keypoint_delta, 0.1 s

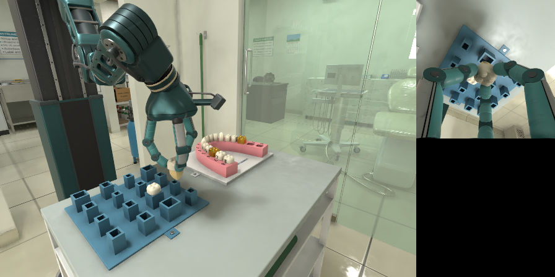R -71 187 411, 2 100 -2, -59 0 -81, 28, tips 0 -22 151, 19 11 152, -20 12 152. Base. Camera 321, -1 32 95, 100 2 0

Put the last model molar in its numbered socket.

R535492497487500489518500506t500511495i485491492m515491492 B500500500
